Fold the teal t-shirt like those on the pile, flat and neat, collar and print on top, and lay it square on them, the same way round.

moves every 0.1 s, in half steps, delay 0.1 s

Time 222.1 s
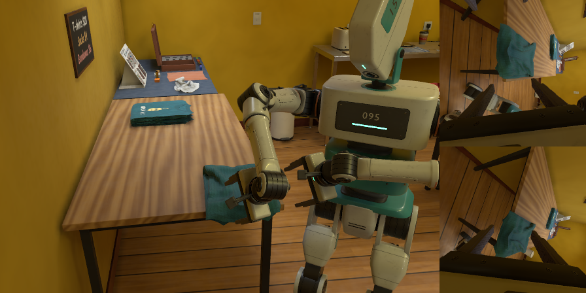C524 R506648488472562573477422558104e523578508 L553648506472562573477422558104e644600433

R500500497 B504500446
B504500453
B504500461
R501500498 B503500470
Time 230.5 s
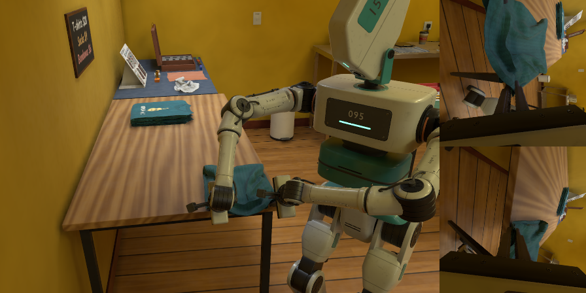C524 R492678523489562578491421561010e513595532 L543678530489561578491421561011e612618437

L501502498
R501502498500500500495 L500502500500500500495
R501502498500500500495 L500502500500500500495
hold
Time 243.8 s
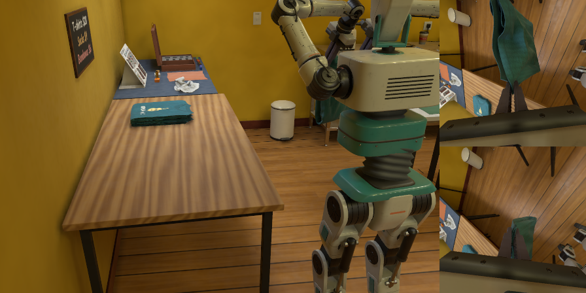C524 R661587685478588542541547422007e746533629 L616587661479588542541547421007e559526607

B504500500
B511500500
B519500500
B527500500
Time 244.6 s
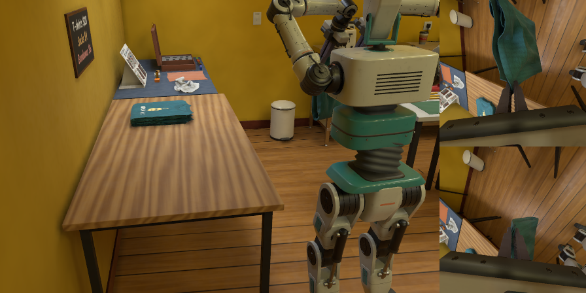C524 R659587698479588542540547421007e743533644 L614587674479588542540547421007e556526624

B558500499
B562500499
B565499499
B568499500
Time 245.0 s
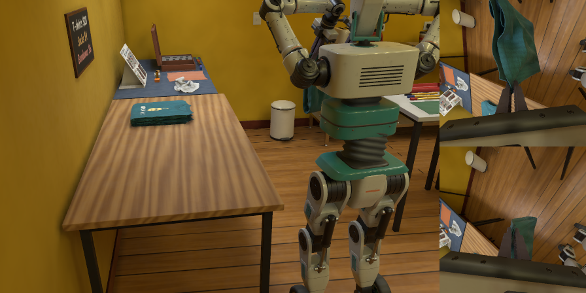C524 R654587725479588542540547421007e738533668 L608587701479588542540547421007e551526648

B570500500
B570501499
B570500499
B570500499
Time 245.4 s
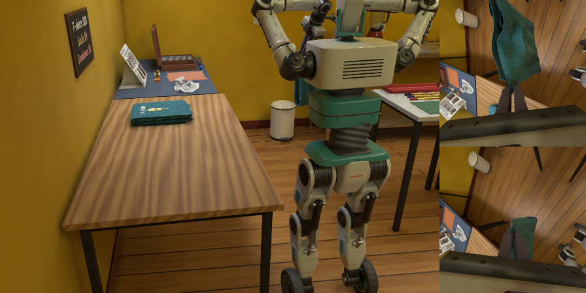C524 R648587755479588542540547421007e732533698 L602587731479588542540547421007e545526678

B568500500
B565500500
B561500499
B557500499
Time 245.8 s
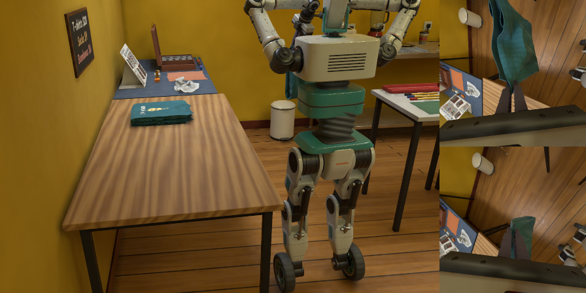C524 R643587785479588542540547421007e726533727 L597587761479588542540547421007e540526708

B552500500
B546500500
B539500499
B532500499
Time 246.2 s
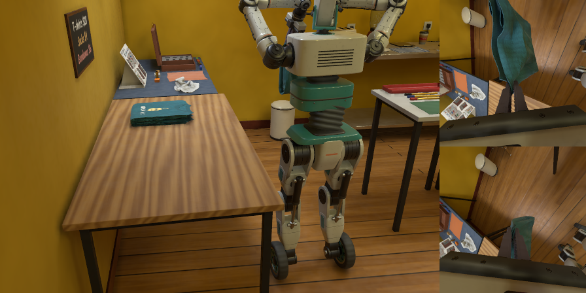C524 R638587808479588542540547421007e722533750 L592587784479588542539547421007e535526731

B525500500
B518500500
B511500500
B504500501
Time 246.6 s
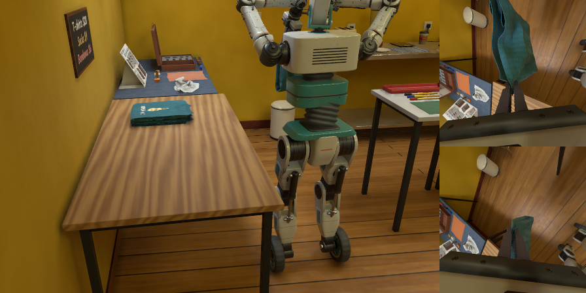C524 R636587819479588542540547421007e719533761 L590587795479588542539547421007e533526743

B502500506
B504500514
B508500523
L498502502500498500500 B512500532
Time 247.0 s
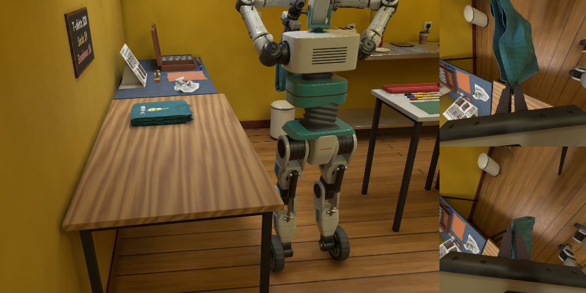C524 R634587820478588542541547422007e718533765 L588587796478588542541547422007e532526743

L498500500 B515500539
R498500500 B517501546
B519501553
R496500500 B522501559
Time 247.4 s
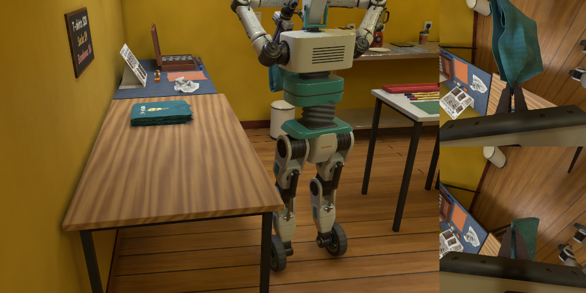C524 R617587827474588539550547427007e707533781 L575587798473588539550547427007e525526738

R498500500500498500500 B524501565
B525502570
L498500500 B526502574
B527502577
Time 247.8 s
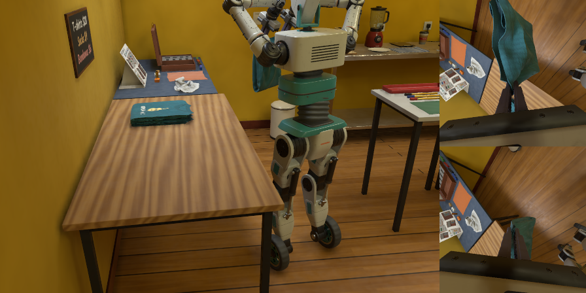C524 R588587834466588533563547439007e685533807 L552587797466588533563547438007e515526728

B528502579
R498500499 B529502581
B530502582
B530502582
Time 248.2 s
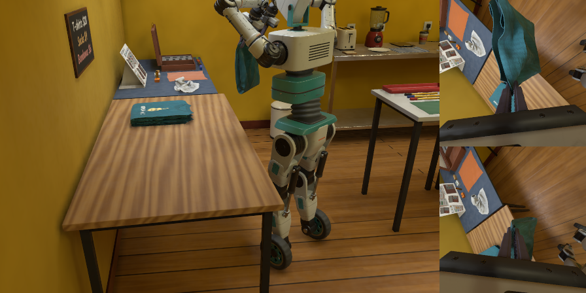C524 R551587834460588524576547455007e652533831 L525587789460588524576547455007e506526714

B529502580
B528502578
B527502576
B526502572
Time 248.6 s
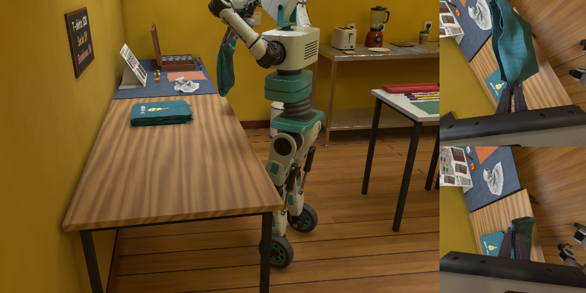C524 R515587825455588513585547475007e613533847 L501587775455588513585547475007e500526697

B524502567
B522502562
R503498500 B520501557
B518501550
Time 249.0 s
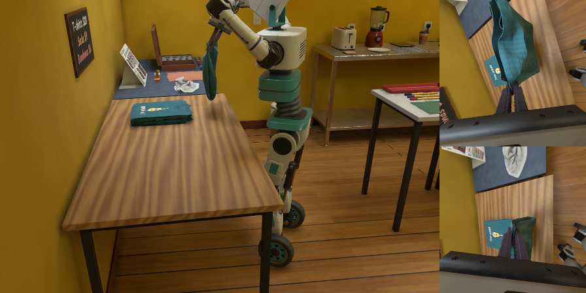C524 R486587810453588504588547494007e578533852 L483587758453588504588547494007e499526682

B515501543
B513500536
R503498501 B510500528
B507500519
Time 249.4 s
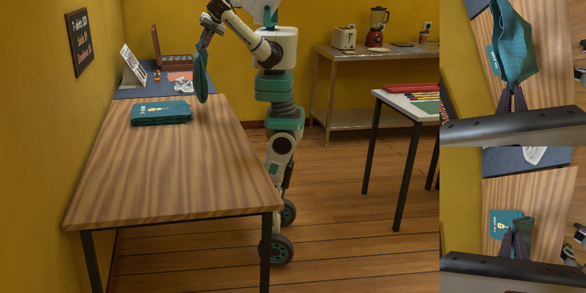C524 R471587798453588498588547505007e555533851 L474587747453588498588547505007e500526673

L501500502 B504500511
R503498501
L501498502
R501500502
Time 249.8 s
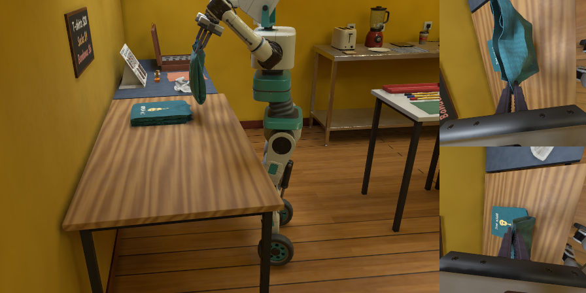C524 R466587793453588495588547509007e549533851 L471587742453588495588547509007e500526670

hold
L500500500
hold
hold
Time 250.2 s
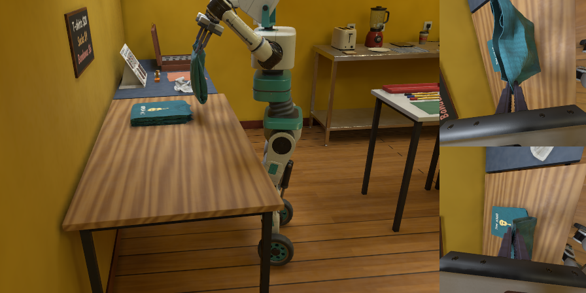C524 R466587794453588495588547509007e549533851 L471587742453588495588547509007e500526670

hold
hold
hold
hold
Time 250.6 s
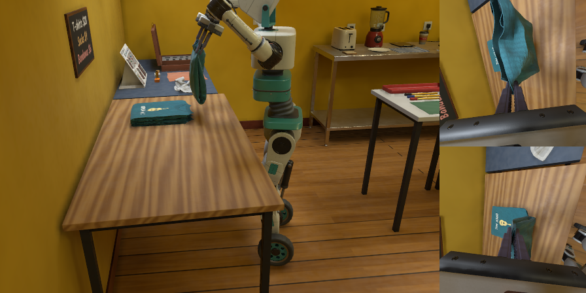C524 R466587794453588495588547509007e549533851 L471587742453588495588547509007e500526670

hold
hold
hold
hold
hold
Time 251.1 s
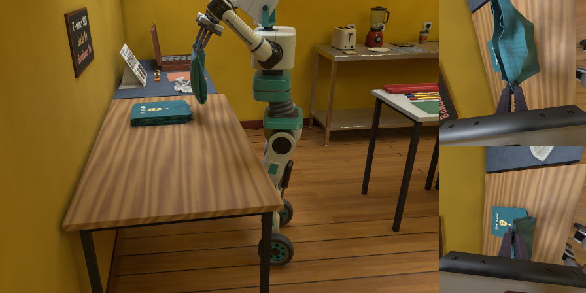C524 R466587794453588495588547509007e549533851 L471587742453588495588547509007e500526670

hold
hold
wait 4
R496500500 L495500498
R488498499499500503500 L488500499499498503500
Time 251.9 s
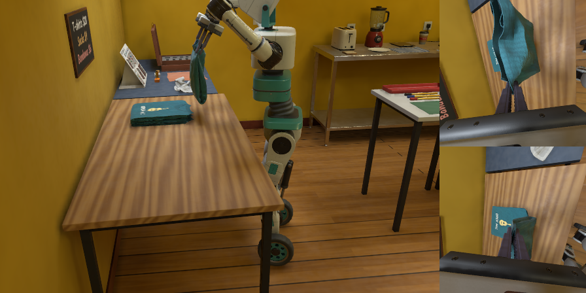C524 R466587794453588495588547509007e549533851 L471587742453588495588547509007e500526670

R481498498 L481500498500498504500
R477500498500498504500 L477500498500500504500
R469500496501498506500 L470500495498500505500
R462500497499500507500 L464500496499498507500
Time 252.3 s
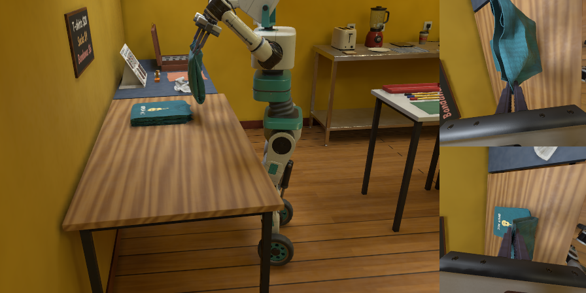C524 R461587793451587495586549509007e547534851 L467587742451587495587549509007e499527670

R456500498499500507500 L457500495500498509500
R449498497498498510500 L453498495500500509500
R445500494499498512500 L447500493499500512500
R439500495500498513500 L443500493499498512500
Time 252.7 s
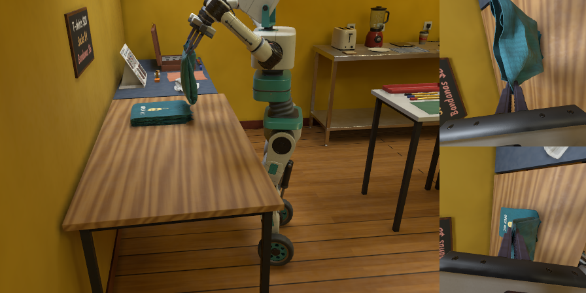C524 R451587793446584494583554509007e543534849 L457587741446584494583555509007e498528670

R435500495498498514500 L438498493499498512500
R435500495498498514500e474504484 L436500492498498514500
R435498495498500514500e475502481 L436500492498498514500
R434498493498500514500e470506481 L437500492498500514500
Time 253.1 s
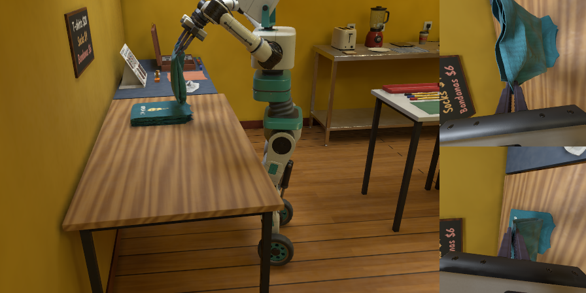C524 R437587791438578492578562510007e537536845 L443587739438578492578562510007e496530670

R434500493498498514500e471510483 L436498492498500514500
R433500496498498514500 L436500492498498514500
R435500495498498514500 L438500493498498514500
R434498493498498514500 L438500493498498514500
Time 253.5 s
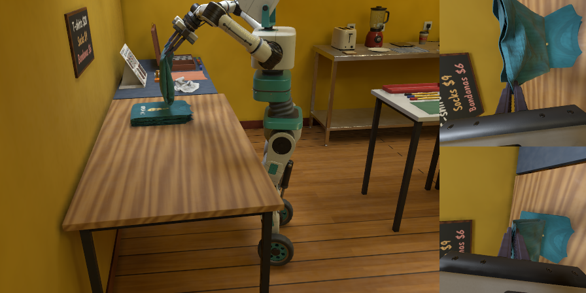C524 R422587790431572491571569509007e530538841 L429587737431572490571570510007e494533671

R435502495499498516500 L438502493498498514500e493508508
R435504495497500517500 L436504494498500514500e491510509
R435508495497500515500 L436506494499500516500e489514510
R435510495498498514500 L437512492499498516500
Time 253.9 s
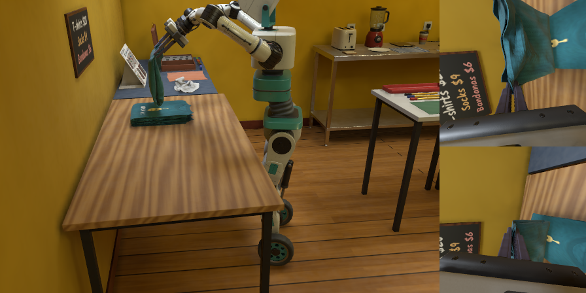C524 R408588789424564489563577509007e523541837 L415588736424564489564577509007e492535673

R435512495499498516500 L440514492498498514500
R436514494497500517500 L441514494497500515500
R441516494498500514500 L443514493497500515500
R446514496498498514500 L447514493498498514500
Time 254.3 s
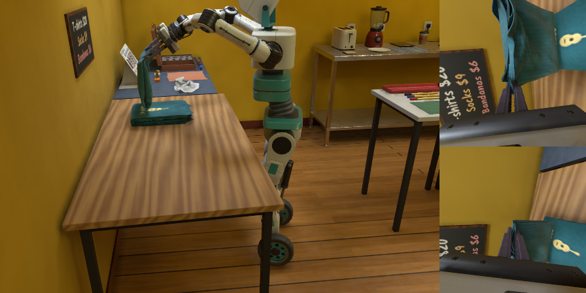C524 R394591787418556487555583508007e516548832 L402591735418555487555583508007e489540676

R449514497498498514500 L452514493499498512500
R453514497499500512500 L458516497499500512500
R458512497498500510500 L461514495499500512500
R462510497498500510500 L466512495498500510500
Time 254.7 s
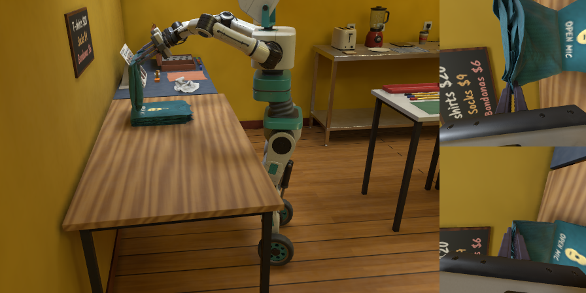C524 R383595786414548486548587508007e510555827 L391595734413548486547588508007e486545679

R468510498498500510500 L469510496497500508500
R472508498499500507500 L474508498499500507500
R477508498499500507500 L479506497499498507500
R479506499 L483506497
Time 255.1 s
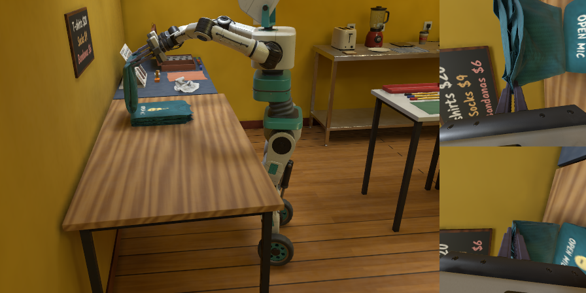C524 R376597786411543485543590507007e506560823 L385597733411543485543590507007e485549681

R485504501500500504500 L487504497500500504500
R489500501500500504500 L490502498
hold
R498500501 L500500500
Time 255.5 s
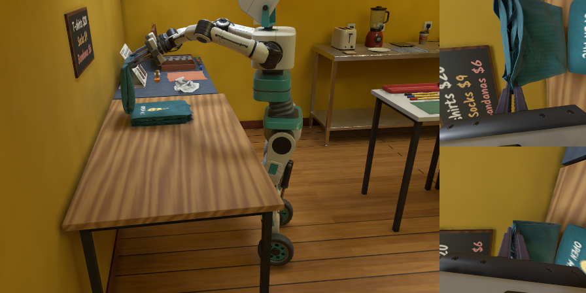C524 R373598786410541485540591507007e505563821 L382598732410541485540591507007e484551682

hold
hold
hold
hold
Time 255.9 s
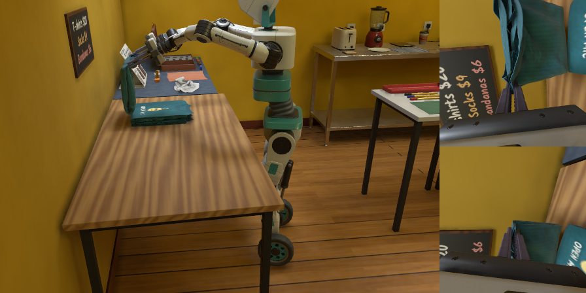C524 R373598786410541485540591507007e505563820 L382598732410541485540591507007e484551682

hold
hold
hold
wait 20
R500502500500502500500e502492495 L498502501499500503500
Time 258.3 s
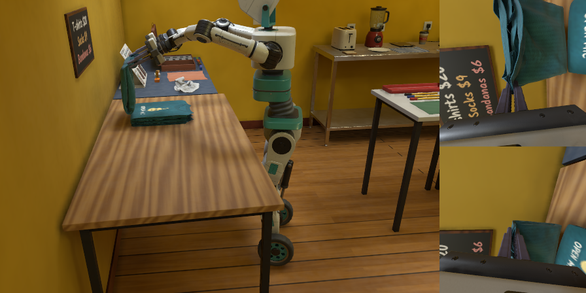C524 R373598786410541485540591507007e505563820 L382598732410541485540591507007e484551682

R503506501500504500500 L498508501499502503500
R507510501498506501500 L500514500500504500500
R511516503498506501500 L500514500500506500500
R513518504500506500500e504508516 L502518499500506500500
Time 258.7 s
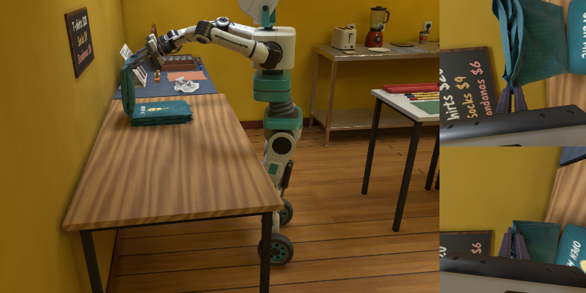C524 R374600786410541487540591505007e505562820 L382600733410541487540591506007e483552682

R515520503500506500500 L505522502500504500500
R518522504 L511522503
R518520504502502499500 L515520503500502500500
R521516505501500497500e507510523 L520518503501500497500
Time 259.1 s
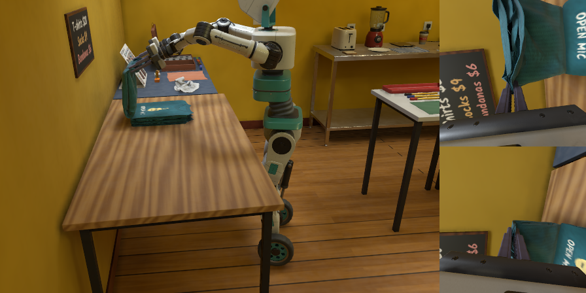C524 R378605787409541490541591504007e506563824 L384605733409541489540591505007e483553680

R521514503500500496500e508514525 L523514502500500496500
R522514504500500496500e510510524 L524512503500500496500
R524512503501498497500e510506524 L526510502500498496500
R525510505501498497500e511508526 L527510504
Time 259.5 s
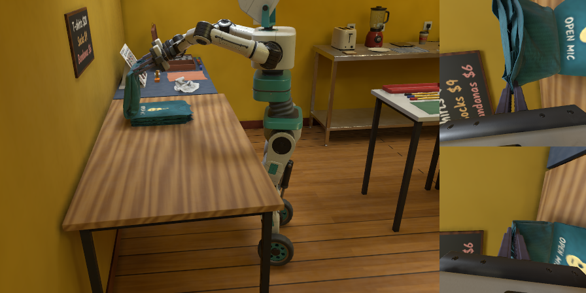C524 R383608787411544490544590504007e508565829 L389608734411544490543590505007e483553679

R523510506500498496500e510512524 L528510506501498497500
R522512504e510504520 L525512505500498496500
R522512504501500497500e512500519 L524510503500498496500
R523512502501500497500 L525512505
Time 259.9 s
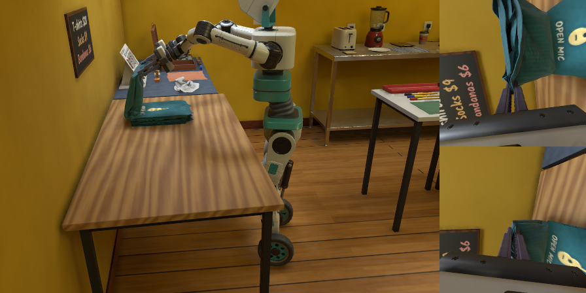C524 R388611788412546489546589505007e510567834 L394610735412546489546589505007e483552679

R522512504500498496500 L524512503501498497500
R522514504 L524514503e503494505
R521512505501500497500 L524514503501498497500
R517512503501500497500 L521512503
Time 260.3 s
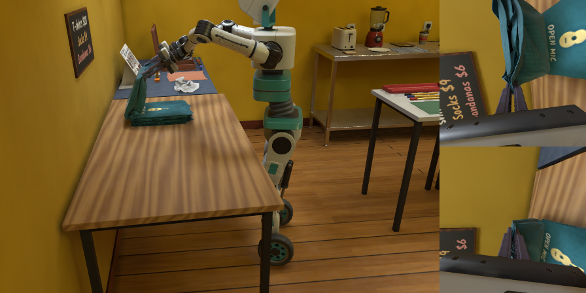C524 R393613789413548489548588506007e513567838 L400613736413548488547588506007e484551679

R514508502 L514510502499500498500
R511508503 L511508503499500498500
R507506501499500498500 L508506503
hold
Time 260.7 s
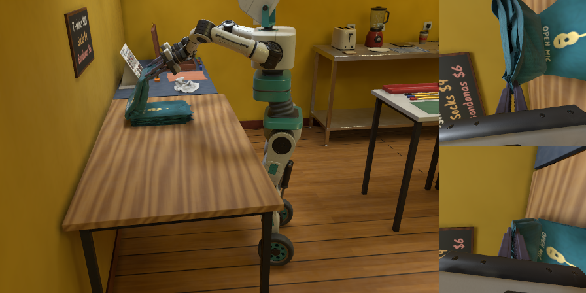C524 R396615790414549489549587506007e514568840 L403615736414549488549587506007e484551680

hold
hold
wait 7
R505504502503498501500 L506502499501500497500
R513508503 L512506501
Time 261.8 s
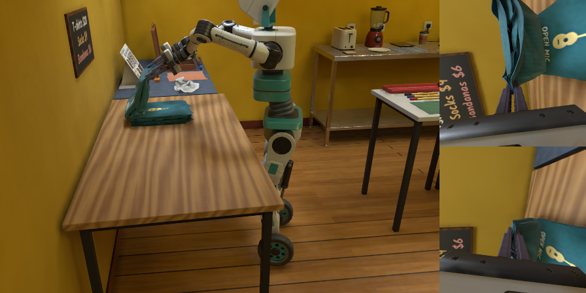C524 R396615790414550489550587506007e514568840 L403616736414549488549587507007e484551680

R518514504501498497500 L520512503501500497500
R522516507e513520520 L525518505501500497500
R528522506501500497500e515532524 L531522504501498497500
R533528508500500496500 L535526507502498495500
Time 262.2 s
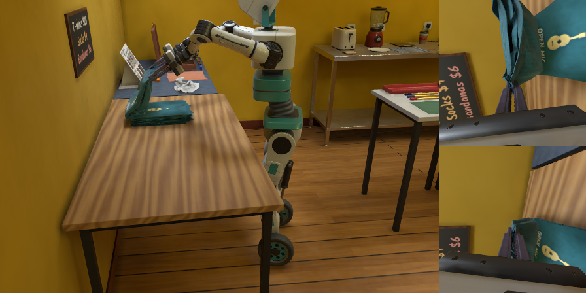C524 R399618790415551488550586508007e516570843 L407618737415551488551586507007e484551680

R535528507500498496500 L537528506502498495500
R533528508500498496500 L537528506500498496500
R532530506502500495500 L534530505500498496500
R532530506502500495500 L534530505500500496500
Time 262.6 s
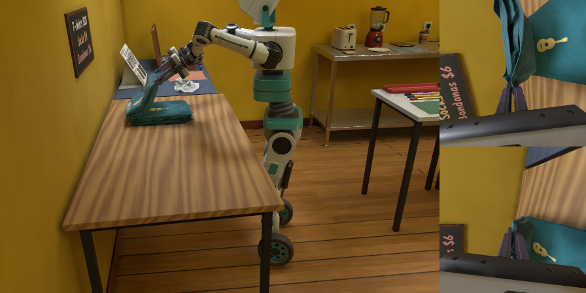C524 R407624792417554487553584508007e520574848 L415624738417554488554584509007e483553681

R532530506500500496500e516526519 L534530505500500496500
R532532506500498496500e515528517 L534530505500498496500
R530532507502498495500 L532532506502498495500
R530532505 L532534506502498495500
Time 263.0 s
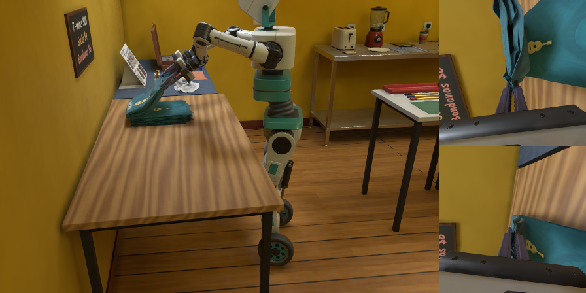C524 R414631793419557487556582509007e523578852 L422631739419557487556582509007e483555683

R530532502500500496500e516522514 L531532504500500496500
R530534505500500496500e516530514 L532532506500500496500e498510514
R530534505502500495500e515526512 L530534505500498496500e497510513
R530534505502500495500 L530534505502498495500e497512513
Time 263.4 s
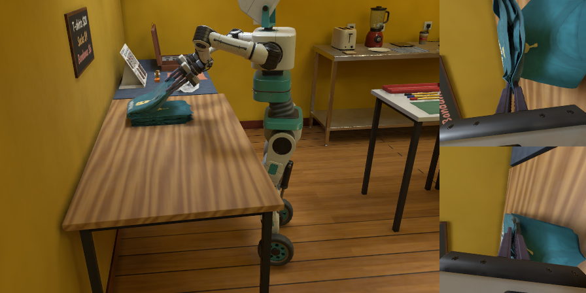C524 R420638794421559487559580510007e527583855 L429638741421560488559580510007e482558685

R530536505502500495500e517524511 L530536505501500493500
R527534504500498496500e515528508 L530534505
R525534505500500496500e516522510 L528534506500500496500
R524534503502500495500 L525534505502500495500
